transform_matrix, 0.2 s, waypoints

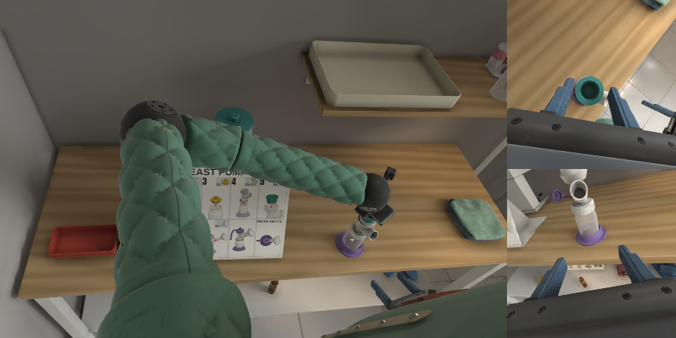R 294 -373 83, 93 -6 -37, -6 -100 1, 80. L 458 -374 208, 13 -52 -84, -97 -24 0, 53. Base. Camera 117 240 1014, 55 -33 -77, -37 -92 12
right matrix: 0.371 -0.057 0.927 0.294 -0.015 -0.998 -0.056 -0.373 0.929 0.006 -0.371 0.083; gripper: 0.080
left matrix: 0.203 -0.970 0.132 0.458 -0.817 -0.242 -0.524 -0.374 0.540 -0.002 -0.841 0.208; gripper: 0.053
base: 0.000 0.000 0.000

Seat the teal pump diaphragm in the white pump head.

right matrix: 0.370 -0.057 0.927 0.294 -0.016 -0.998 -0.056 -0.373 0.929 0.006 -0.371 0.083
left matrix: 0.203 -0.970 0.133 0.458 -0.817 -0.243 -0.524 -0.374 0.540 -0.002 -0.841 0.209
